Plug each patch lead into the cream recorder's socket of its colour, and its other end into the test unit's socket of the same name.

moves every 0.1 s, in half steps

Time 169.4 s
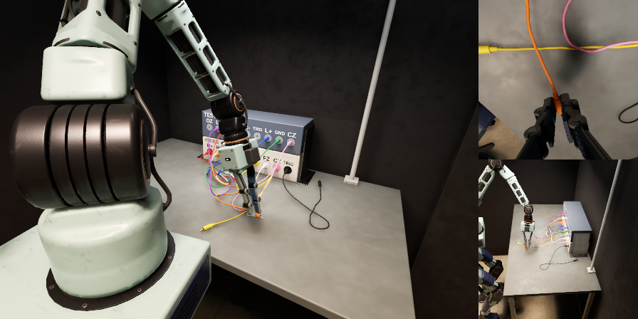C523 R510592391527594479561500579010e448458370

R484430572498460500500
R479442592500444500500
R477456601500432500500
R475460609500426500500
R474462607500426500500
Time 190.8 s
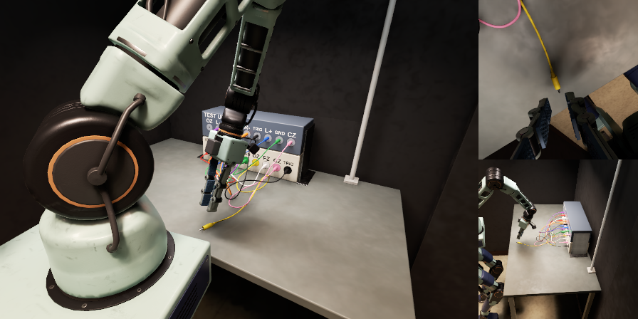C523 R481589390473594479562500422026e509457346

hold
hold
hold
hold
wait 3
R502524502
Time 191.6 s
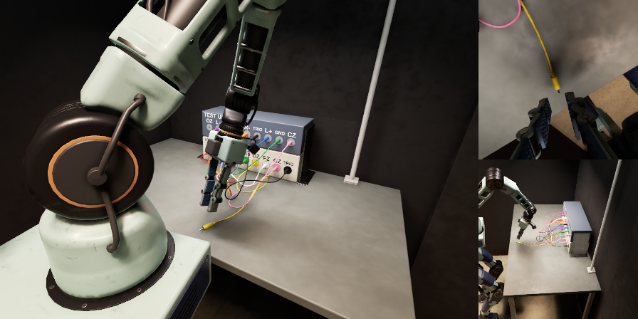C523 R481589390473594479563500422026e509458346

R503548503500496500500
R502560500
R500556500500498500500
R500546500
R500530500
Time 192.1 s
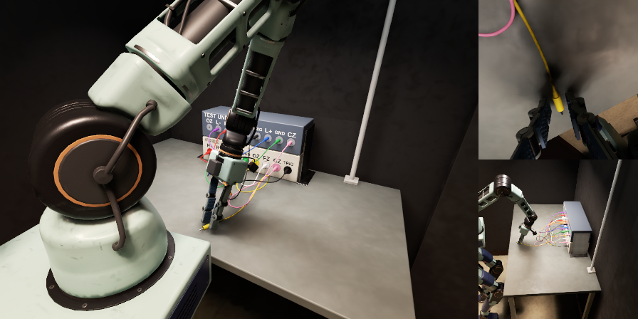C523 R481604390473594478564500423026e514467354

R502514500
R500504500
R500504500500500498474
hold
hold
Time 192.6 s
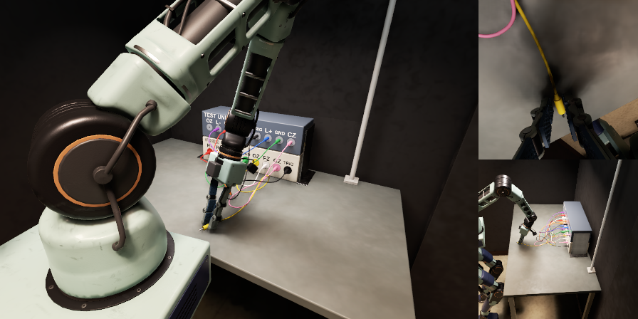C523 R481604391474594479564501423013e514467355

hold
hold
hold
hold
hold
R499480504
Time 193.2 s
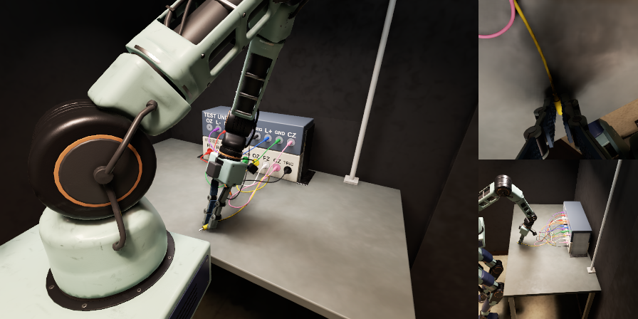C523 R481604390474594478564500423011e514467355

R498456510
R496432520500502500500
R491416529500510502500
R483420539498532502500
R474430552498554500500
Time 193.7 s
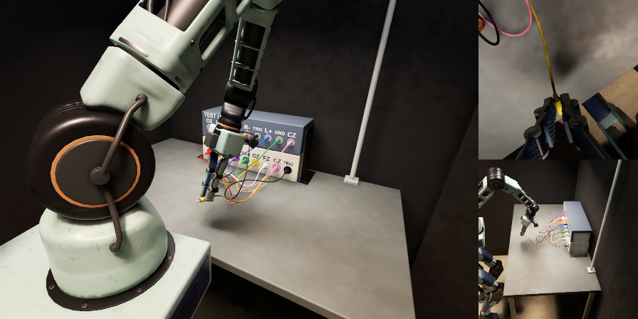C523 R479585398471594483550500414011e508458348

R471450555500568500500
R469466555502574500500
R469472556502578500500
R469472556500578500500
R469472555500574500500
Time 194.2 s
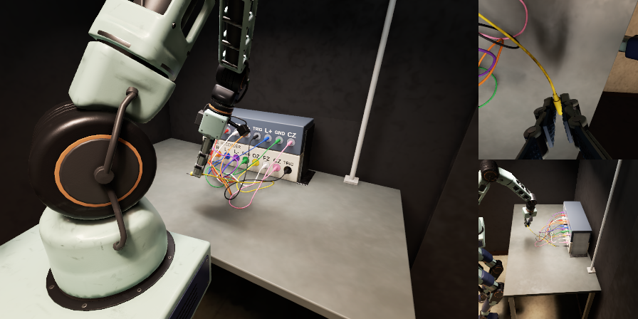C523 R470575414467594506482500402011e498450345

R471472555502574500500
R472472559502576500500
R473472564500576500500
R473472572500576500500
R474474578500576498500
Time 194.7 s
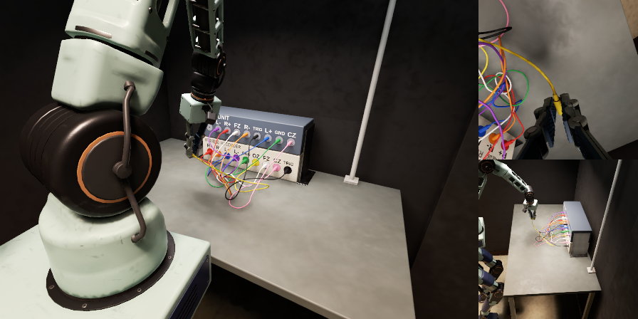C523 R462567431479594526422500438011e482444345

R476476581500574498500
R475474591502576498500
R476476595500576498500
R479478604500576498500
R481482611502576498500
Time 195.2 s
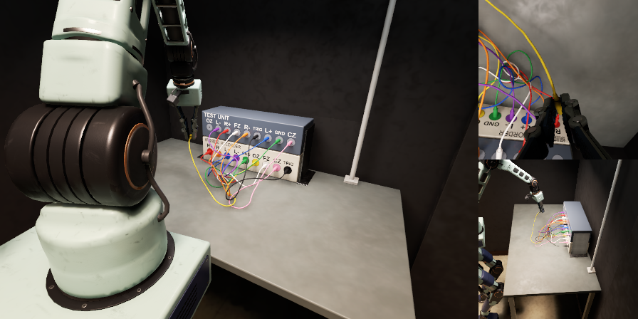C523 R456561457501594533400500504011e462448357

R486484616502574498500
R498492616502560498500
R511504615502546498500
R521518597502528500500
R525526578502514500500
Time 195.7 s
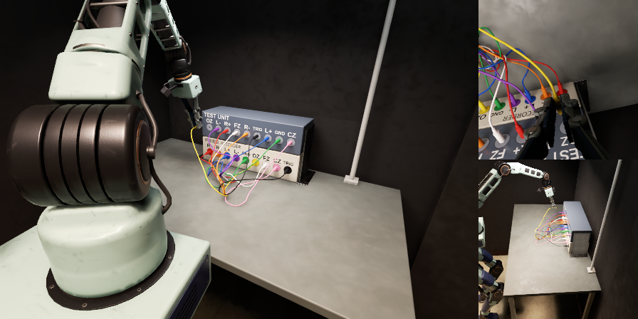C523 R457561486516594529411501546011e450468380

R526528555
R521526535
R511514517502500500500
hold
R500500498
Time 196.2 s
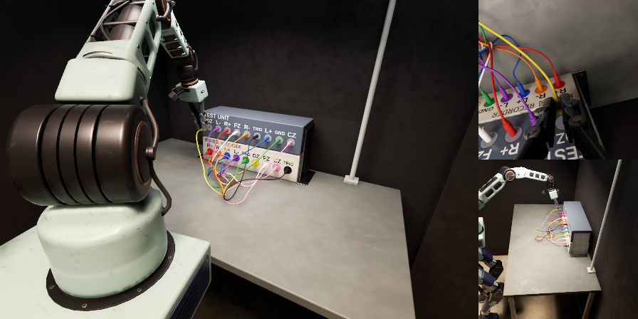C523 R461565493516594530412500548011e452478387

hold
hold
R503502507
R506502512500502500500
R508502512
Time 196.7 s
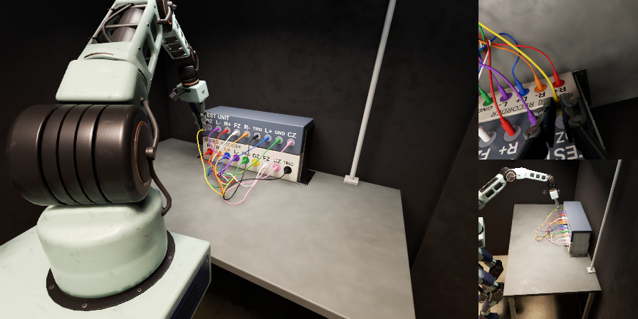C523 R462566494517594530413500548011e452479388

R506500512
R506498512
R506500510
R504500509
hold
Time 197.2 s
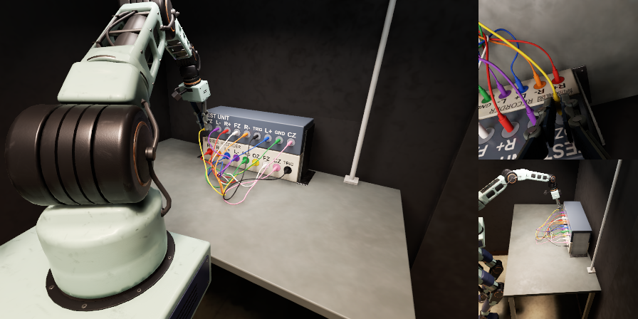C523 R463566496517594529413500549011e453482390

hold
R503500507
R504500509
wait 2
R501500504
hold
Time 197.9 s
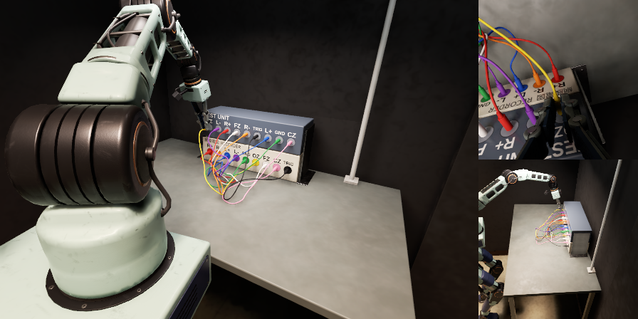C523 R463566497517594529413500549011e453483390

hold
R503500507
R504498509502498498500
R507498516504498499500
R510496521507500497500
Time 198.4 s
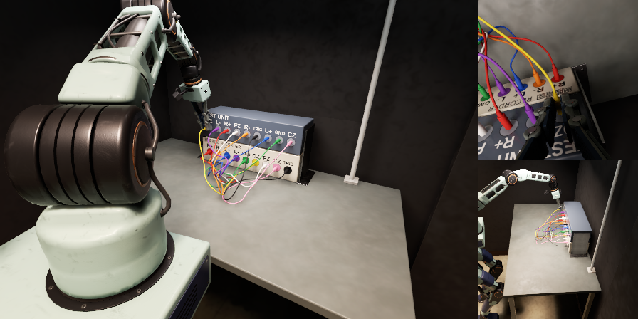C523 R463566497517594529412501548011e454484391

R511496525
R513494525
R510494521
hold
R507496514
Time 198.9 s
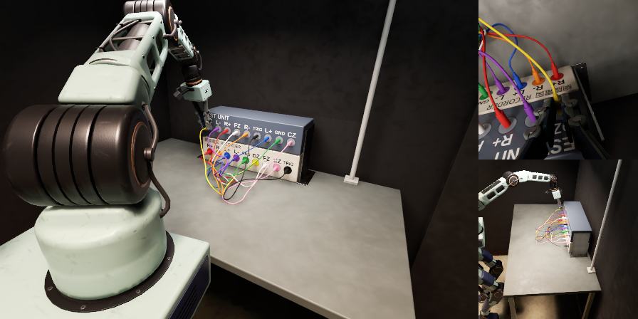C523 R464566498517594529413501549011e454486392

R503498507504500499500
R500500502502500500500
R498500498
R498500498
R498500498
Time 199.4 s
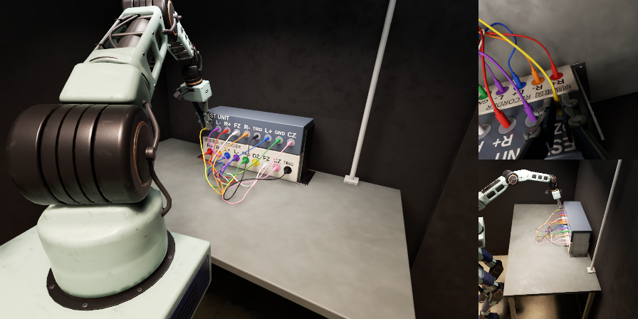C523 R464566498517594530413500548011e454484391

hold
hold
R498500498500500500515
hold
hold
hold
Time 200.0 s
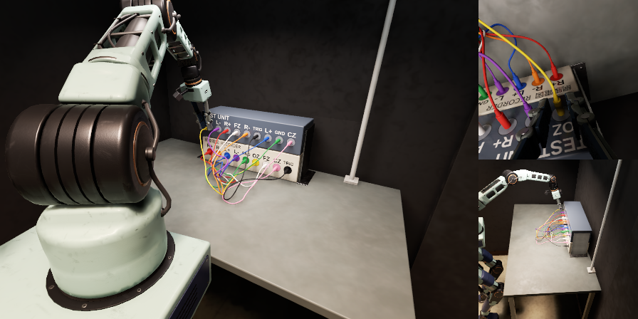C523 R464566498517594530412500548026e454483390

R497490495
R494468488
R498446473500500500514
R509434453502500498500
R526432432507498497540
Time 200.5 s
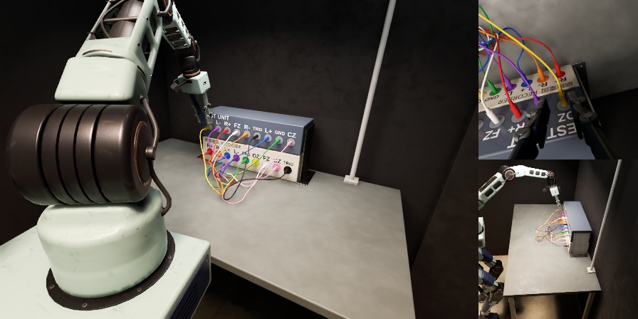C523 R464556492517593531412500548036e453473384

R542440415510498494535
R554450406512498492540
R557456404512498494538
R556458406510498494540
R553460410510498494536
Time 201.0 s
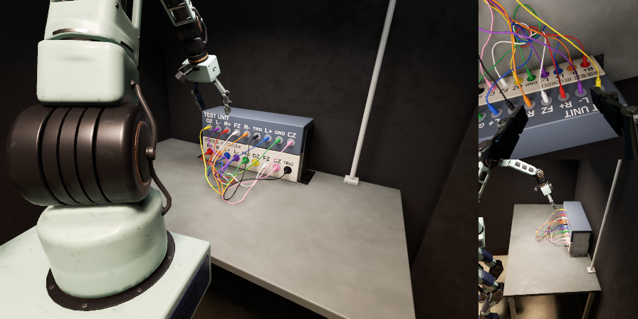C523 R477541468521588543411499546105e456447356

R542468425507498495533
R530478449503498497500
R519488471501500496500
R507496487
R500500498
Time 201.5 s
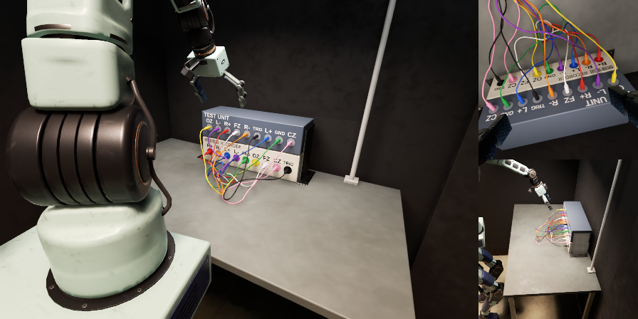C523 R485535455524584548410500544138e458440342

hold
hold
hold
hold
hold
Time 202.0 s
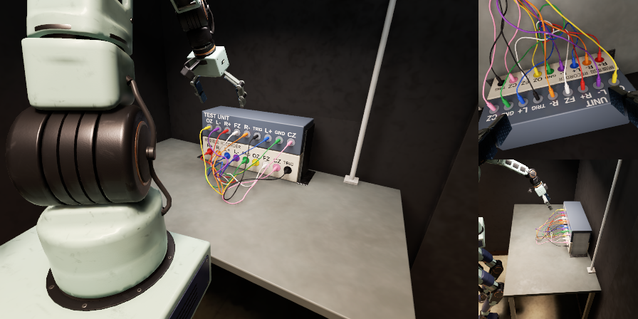C523 R485535456524585548411500545138e458440342

hold
hold
hold
hold
hold
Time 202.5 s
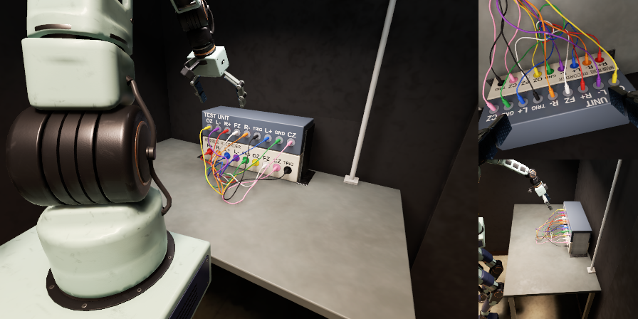C523 R485535456524585547411500545138e458440342

done
